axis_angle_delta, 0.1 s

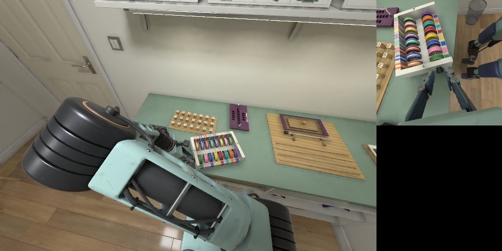R 314 212 885, 19 -47 -86, -93 -38 0, 32. Base. Camera -6 151 1563, 62 13 -78, 20 -98 0

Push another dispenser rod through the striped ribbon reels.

position: 0.4 -0.3 4.1; rotation: -0.79 -0.10 -0.60 0.4
base: 0.0 0.0 0.0
